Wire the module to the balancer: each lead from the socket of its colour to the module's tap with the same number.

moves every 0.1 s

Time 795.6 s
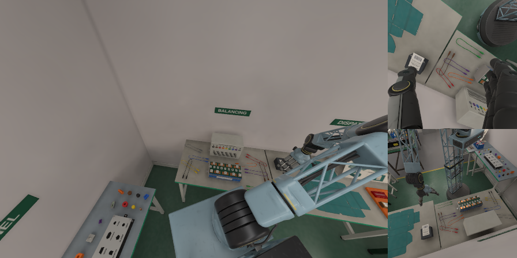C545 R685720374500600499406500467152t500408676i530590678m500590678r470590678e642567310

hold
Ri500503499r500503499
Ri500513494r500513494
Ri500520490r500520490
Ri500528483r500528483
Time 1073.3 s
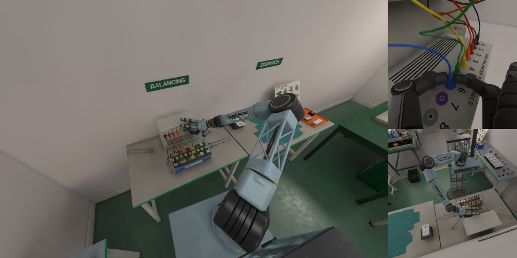C545 R488695442411544505455412484006t500481657i530620661m500510659r470620661e607589372

Rt500519489i500491507m500473480r500492506
Ri500492506r500492506
Ri500492505r500492505
Ri500496503r500492505
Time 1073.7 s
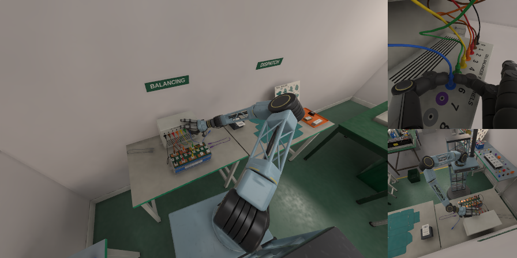C545 R488695442411544505455412484005t500482657i530609669m500510659r470611667e607589372

Ri500496502r500492505
Ri500496502r500492505
R499499501i500498501r500492505
R498500503i500496502r500492504
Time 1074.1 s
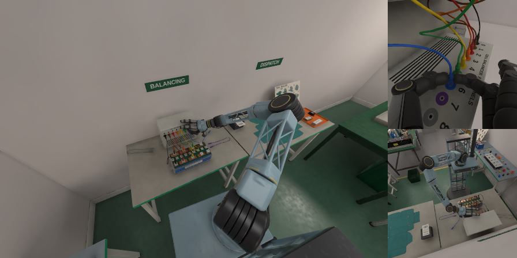C545 R488695442410544505455412484005t500482657i530604672m500510659r470601673e607589372

R497500505i500495502
R496500507
R494500511t500518490i500495502m500472481r500498501
R492500514i500495502e487499509
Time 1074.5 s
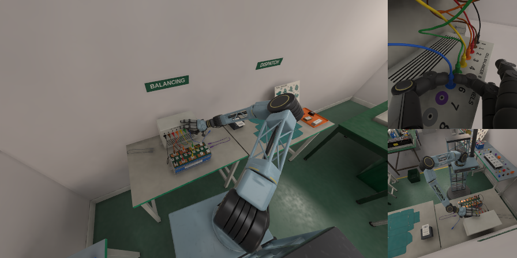C545 R487696444410544505455412484005t500482656i530599674m500510659r470596676e606590373

R492500513e487498508
Re490499506
hold
hold
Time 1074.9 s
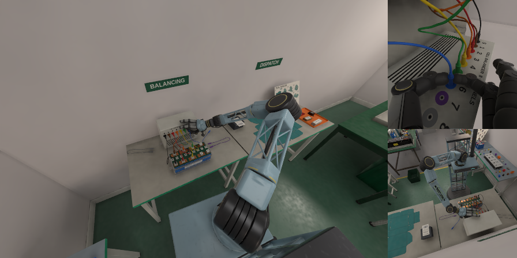C545 R487696444410544505456412484005t500482656i530595676m500510658r470595676e604590375

hold
R494499509t500509496m500485492
R495499508t500500501m500499500
R496500506t500499500
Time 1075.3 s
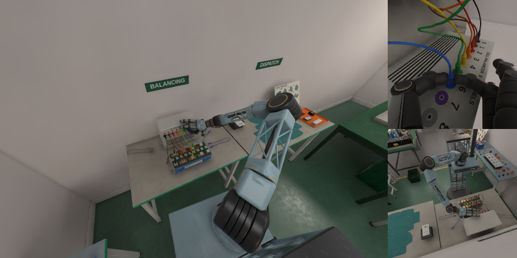C545 R487696445410544506456412484006t500481656i530595676m500510658r470595676e604590374

R497500503m500499500
R499500498t500500499m500500499
R501499496
R504498497t500496500m500504499
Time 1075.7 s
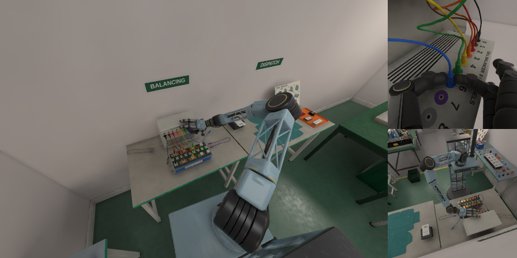C545 R487696444410544505455412484010t500479656i530595676m500512659r470595676e604590374

R509494497
R517488498t500496500
R524482499498501500500t500499500i500508496m500503501r500508496
R528473499496502500500i500516491m500505501r500517491
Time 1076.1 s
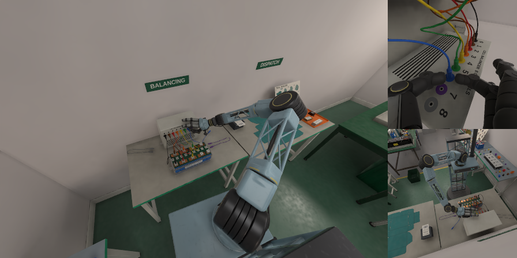C545 R493691444411544505455412485017t500475656i530596675m500515658r470596676e607585370

R530467500494503500500t500502501i500517490m500504502r500520488
R530461500492504500500i500516490m500503501r500519487
R531459502489505500500t500502501i500512492m500502501r500513490
R531457503488505499500i500510493r500509492
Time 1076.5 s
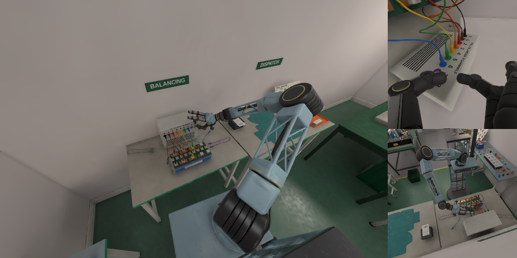C545 R505677444411545506454411497019t500477657i530617663m500519660r470619662e608571362

R533457504488506499500i500507494e489460480
R535456505488506498500i500504496r500503497
R539455506489507496500i500502498
R541458510489508492500i500505496
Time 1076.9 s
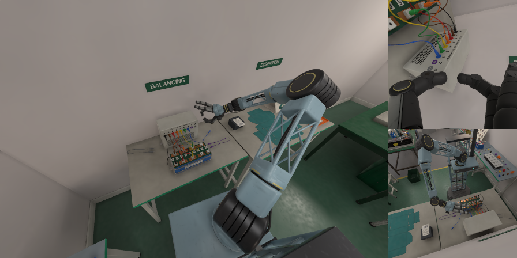C545 R520659445413549506452414516019t500477658i530620661m500520660r470624657e603555353

R542464512490510488500i500505496
R537475515491511485500
R533488516493511482500
R525503517496511480500
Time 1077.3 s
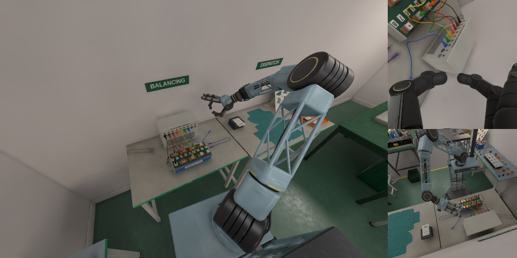C545 R536649451426566511441428535019t500477658i530624658m500520660r470624657e592541347

R518516518498511478500
R510527517499511478500
R506534517501510477500
R502542517502509477500
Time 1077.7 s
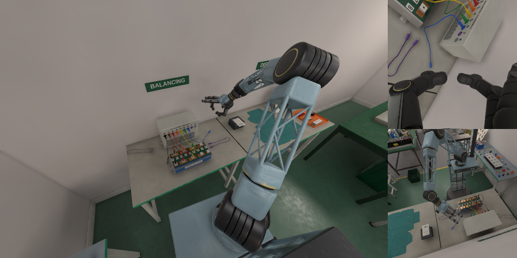C545 R542658458450584518429447546019t500477658i530623658m500520660r470624657e578536349

R500546517503509477500e462502520
R497550516504509478500e467508522
R496551515505508479500e466512525
R494550514505507481500e462515527
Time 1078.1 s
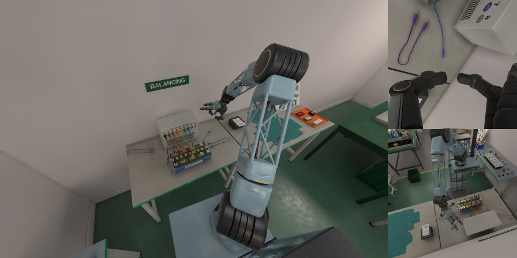C545 R543677465478594526422467554019t500477658i530623658m500520660r470624657e565539358

R492549514505506483500e457517529
R492549512504505485500e452521529
R492549511504504486500e448524529
R491549511504504486500e444528528
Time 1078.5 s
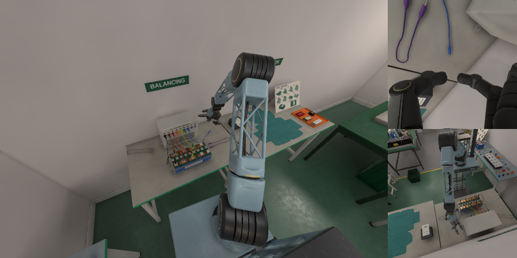C545 R542696470500595532422480559019t500477658i530623658m500520660r470624657e549547369

R491549511504504487500e440531527
R492551510504504488500e438537526
R493548508503503490500e444537522
R494538505502501493500e456531516
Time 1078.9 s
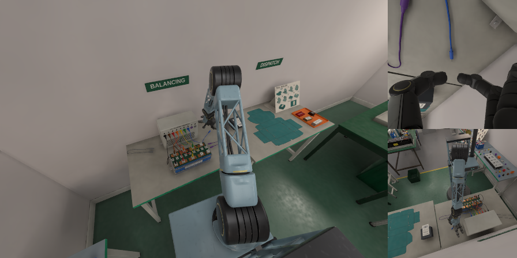C545 R540715474516592535423490563019t500477658i530623658m500520660r470624657e529560379

R496524502502500495500e470521509
R498512500e483511504
Re492504501
hold
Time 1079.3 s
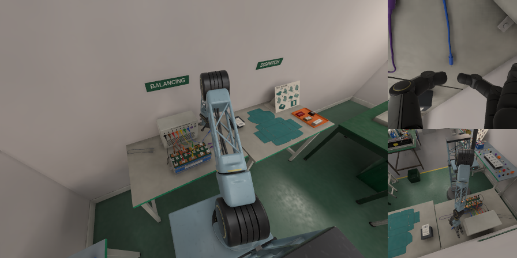C545 R539720475521591537423492563019t500477658i530623658m500520660r470624657e522565382

hold
hold
R500501499
R500504500
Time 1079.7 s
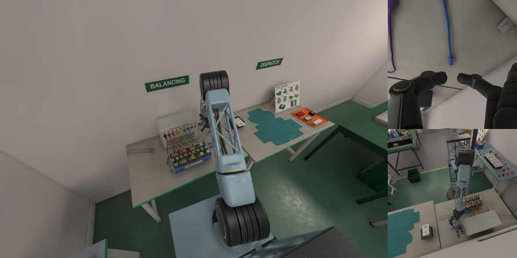C545 R539721475521591537423492563019t500477658i530623658m500520660r470624657e521565382

R500511501499499500500
R500520503499498501500
R501527504499497501500
R501528503500497501500
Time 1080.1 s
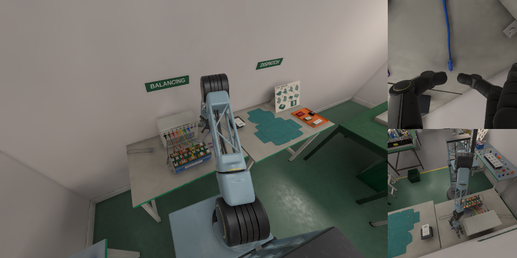C545 R539728476519591536421492561019t500477658i530623658m500520660r470624657e523571385

R500524502
R500517501500499500500
R500510500500499500500
R501506500
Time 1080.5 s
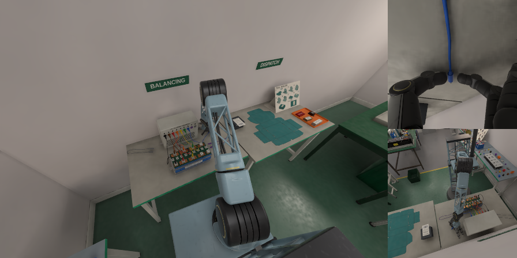C545 R539736477518591536420492560019t500477658i530623658m500520660r470624657e522577388

hold
R500501500
Rt500500501
hold
Rt500501501m500499500
Rt500504501m500495500
hold
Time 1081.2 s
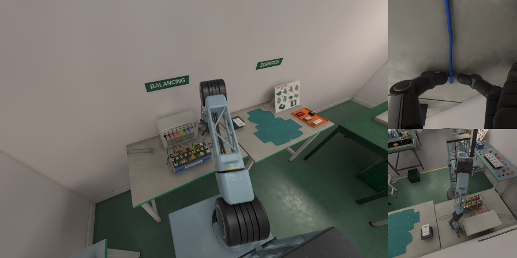C545 R539736477518591536420492559017t500479657i530623658m500519660r470624657e522577388

Rt500504500m500495500
Rt500504500m500495500
Rm500495500
Rt500503500m500495500
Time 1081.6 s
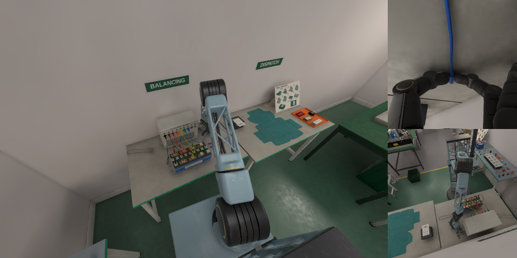C545 R539736477518591536420492559007t500482658i530623658m500513660r470624657e522577388

Rt500499500m500499500
Rt500502498i500500499m500496497r500498502
Ri500499501r500497503
Rt500504499i500499501m500495498r500496503
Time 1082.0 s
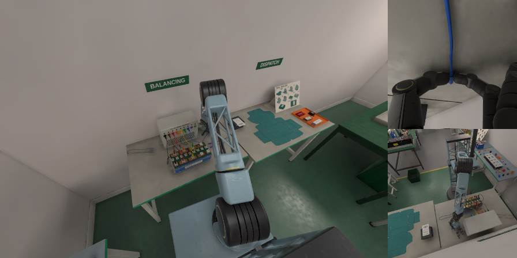C545 R539736477518591536420492559006t500482657i530621661m500511660r470623658e522577388

Rm500495498r500495504
Ri500499500m500494498r500496504
Ri500498501m500493497r500497503
R500498500t500505498m500492496r500496503
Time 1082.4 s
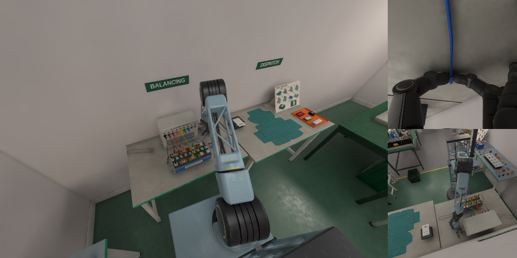C545 R539736477518591536420492559005t500483657i530620661m500511660r470619662e522577388

R500494500i500495504r500499501
R500485498500501501500t500506497i500494504m500491495r500498501
R499475494500503504500t500507497i500494505m500490495r500497502
R497465487501507508500i500492505m500489494r500496503
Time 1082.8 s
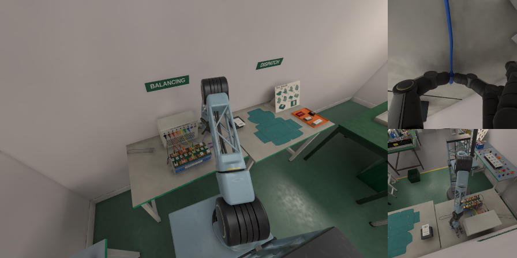C545 R539731476517592536421490561005t500483658i530614665m500511660r470615665e525572386

R496458478501512514500t500508496i500493505m500488493r500493505
R494457470500515519500i500493504m500487493
R496462467499515521500t500509496i500495503m500486492r500496503e560459474
R496467467498514521500t500509495m500485491r500498501e559466473
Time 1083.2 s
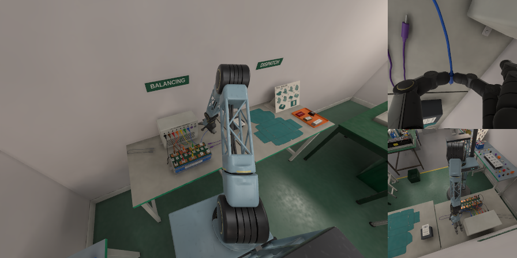C545 R536715465503593536437474573005t500483658i530606670m500511661r470609669e540555377

R494472469498513520500i500500501e558474474
R495476471498511518500t500510494i500501499m500485491r500501499e558481476
R497480472497510517500i500501499m500484490r500499500e556487478
R496482473497509517500t500511493m500483489e556491478
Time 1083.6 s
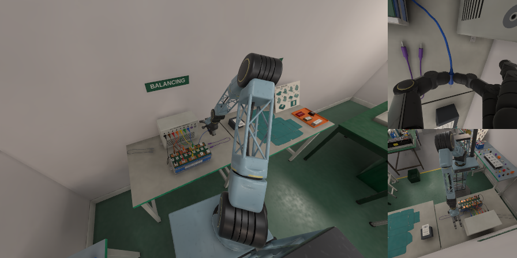C545 R534705453486593535458462583004t500483658i530606671m500511660r470608669e560546367

R495483473496508517500e556495477
R496484473496508516500e556499477
R496486473496508516500t500512492i500499501m500481488r500499501e556502476
R496487472496507517500e555505476
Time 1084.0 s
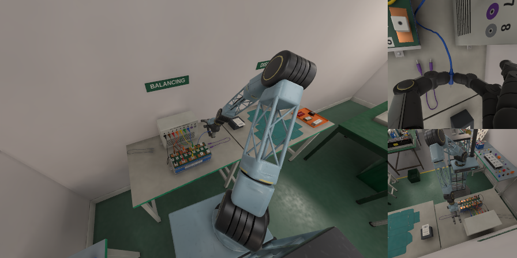C545 R532699442471590533476459588004t500483658i530606670m500511660r470606670e580544357

R496487471495507518500t500514492i500498501m500479487r500498501e554508475
R495487470495507518500e555511474
R494488468494507518500t500515491i500498501m500478486r500498501e555514473
R493489467494507519500e554517473
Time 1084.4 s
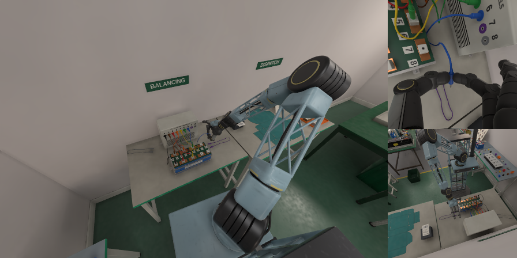C545 R529694430454583532495462592004t500483659i530604671m500511661r470604671e599546347

R492489464492508521500t500516489i500498501m500477484r500498501e554521471
R491489460491508524500e555526470
R489489456490508526500i500497501m500475483r500497501e557532468
R485489452488508529500e560542467
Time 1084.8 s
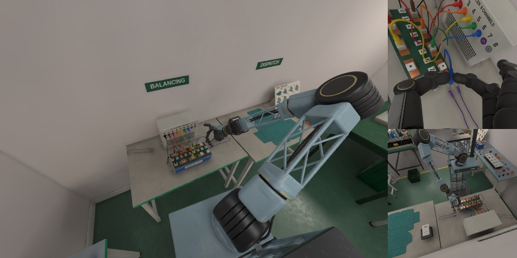C545 R525689415435570529515474595004t500484659i530602672m500511661r470602672e619554335

R482492451487507530500t500517488i500498501m500474482r500498501
R481496456488505527500
R483502464490504522500t500518487i500498502m500473480r500498501
R487509476492502516500
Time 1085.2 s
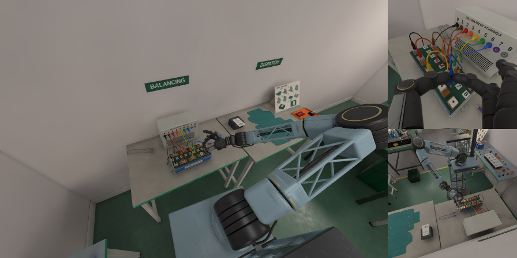C545 R517687397416548526529498596004t500484659i530600673m500511661r470600673e640575325

R492514486495501510500t500519487i500497502r500497502
R496514495t500518488i500496502m500473481r500497502
R498511498t500515490i500495502m500478485r500494503
Rt500512492i500494502m500483489r500492503
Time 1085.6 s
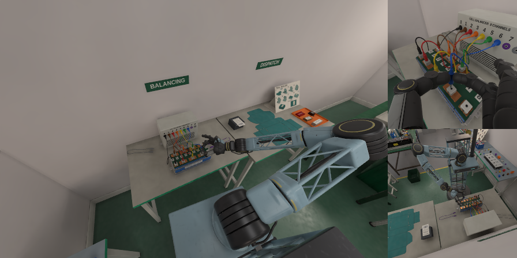C545 R515691393413541525530504595004t500484659i530596676m500511661r470596676e645587324

R500502500t500510493m500485491r500495502
Ri500499501r500499500
Ri500501500r500502499
hold
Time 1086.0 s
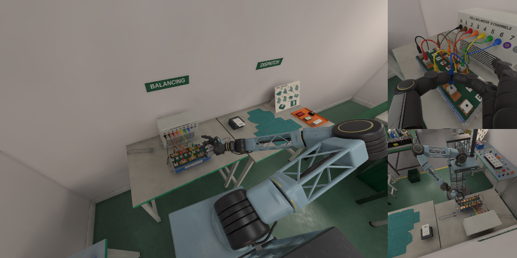C545 R515692393413542525529504595004t500484659i530593677m500511661r470592677e645587325

R500502500501500503500
R500505500503500506500
R500510500505500510500
R500513500506500512500
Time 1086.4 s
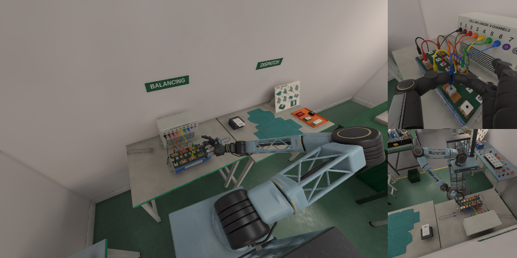C545 R515694394410534526529503596004t500484659i530593677m500511661r470593676e650597323

R500514500505500510500t500512492i500501499m500483489r500501500
R500512501503500506500t500514491m500480487
R500509500t500515490m500479486
R500507500t500511492i500499501m500484490r500498501
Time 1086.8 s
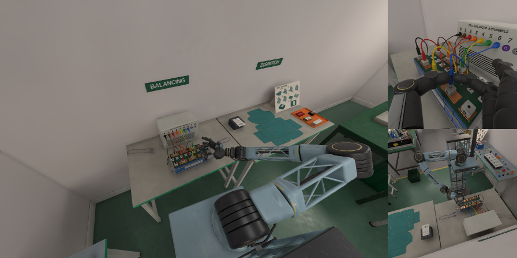C545 R515698394407524528529501596004t500484659i530594676m500511661r470594676e654612320

R500504500t500510493i500499501m500485491r500499501
hold
Rt500511493i500501500r500501500
Rt500513492i500501499m500482489r500501499
Rt500515490m500479486
R500501500t500517488m500475482
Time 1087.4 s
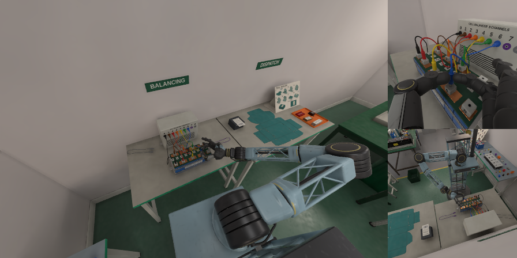C545 R515699394407524528529501596004t500484659i530594677m500511661r470594677e654613320

R500504500t500519487m500472480
R500506500t500520485m500471478
R499508500
R499509500
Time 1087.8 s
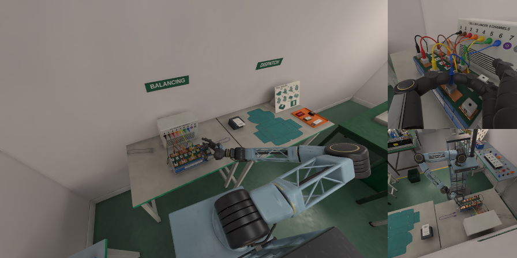C545 R515700394407523528529501596004t500484659i530594676m500511661r470594676e654615321

R499511500t500520486m500470477
R499509501
hold
hold
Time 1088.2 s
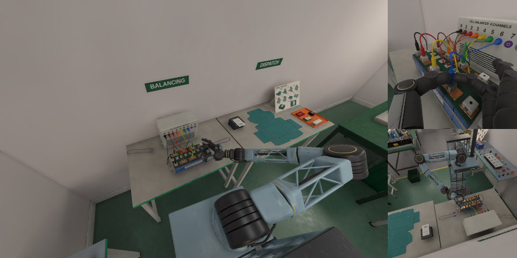C545 R515702394407523528529500596004t500484659i530594676m500511661r470594676e654617321

R499505501
hold
hold
hold
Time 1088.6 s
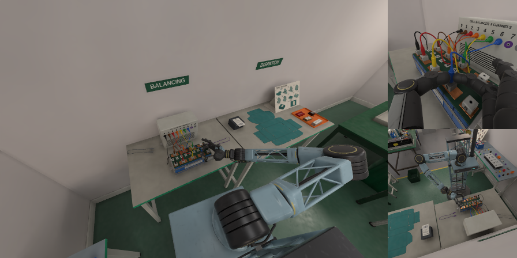C545 R515703394407523528528499596004t500484659i530594676m500511661r470594676e654617321

hold
R498502501t500513492m500479487
R498501501t500503498m500494497
R498500501t500499500m500500501
Rm500501500
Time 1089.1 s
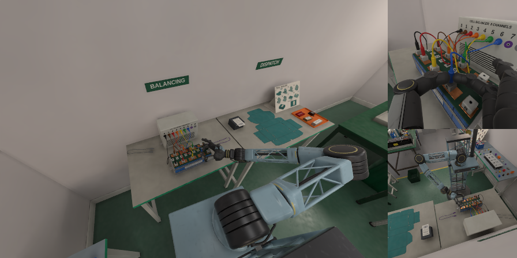C545 R515702394407524528528499596005t500483659i530594676m500511661r470594676e654617320

Rt500499500
Rt500498500m500502500
R498499501496501496500t500495500m500505500
R497498501494501491500t500493500i500513494m500509500r500507497
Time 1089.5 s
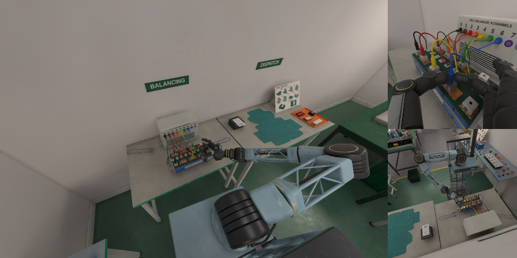C545 R515702394408527528529500596011t500480659i530594676m500514661r470594676e654615321

R496496501492500488500i500517491m500507499r500515492
R496496500492500488500t500499499i500517490m500503499r500528483
R498497500t500502499i500516489r500521486
R499498499498500497500t500503500i500514490m500499500r500518486
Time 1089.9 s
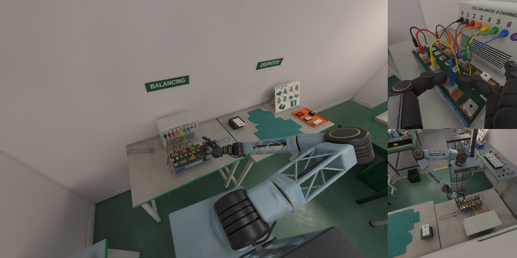C545 R514701394412541525530504595018t500478658i530616664m500519660r470619662e648599327

Ri500511492r500508494
hold
Rt500501500i500502498
Rr500499501
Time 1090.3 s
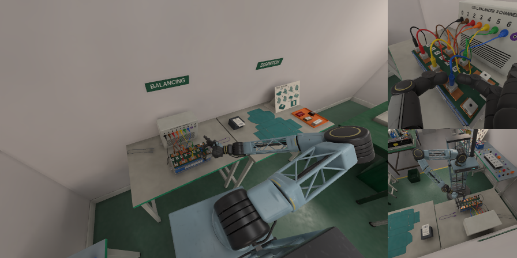C545 R514701394413542525529504595016t500479658i530623659m500518660r470625657e648598328

Rt500501500m500498500
Rt500505500m500495500
hold
Rt500505500m500495500
Rt500500499m500499499
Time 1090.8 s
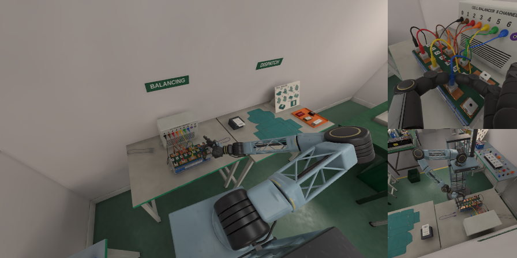C545 R514701394413541525529504595009t500483659i530622660m500515661r470625657e648598328

Rt500506496i500501499m500489494r500498502
Rt500513491i500498502m500479486r500495504
Rt500518488i500494505m500472480r500491508
R500500500t500517489i500492506m500474482r500492507
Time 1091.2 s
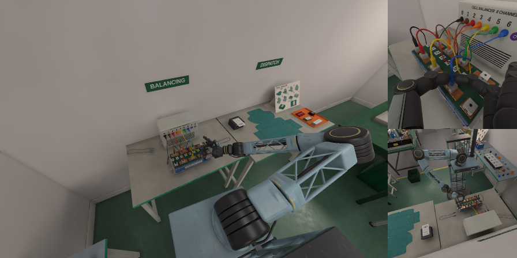C545 R514701394413541525529504595005t500484657i530618663m500512659r470618663e648598328

Rt500517489i500491507m500473482r500492506
Rt500517490i500493505r500492506
Ri500493504r500494504
Ri500496502
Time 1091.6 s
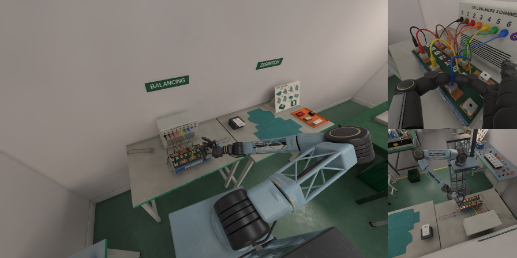C545 R514701394413541525529504595005t500484657i530608670m500512659r470607671e648598328

Ri500495503
R500500500i500493504
R500502500
R499504500
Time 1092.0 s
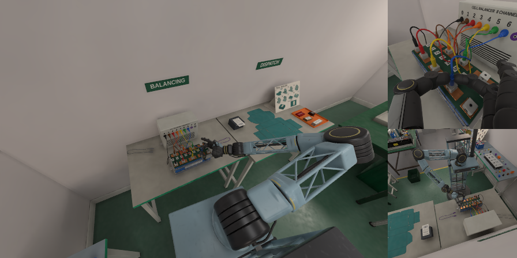C545 R514701394412541525529504596005t500484657i530601674m500512659r470604673e648598328

R499507500i500497502r500504497
R499510501
R499514501
R499518501i500500499
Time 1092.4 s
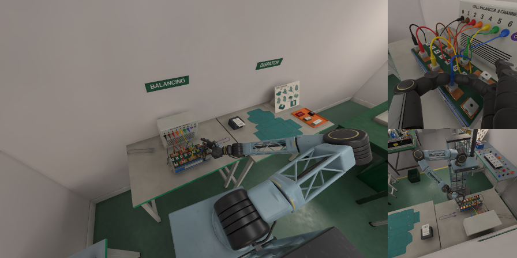C545 R513703394413541526529502596005t500485656i530599675m500513658r470605672e648601328

R499518502
R499517502
Ri500496501r500503498
hold
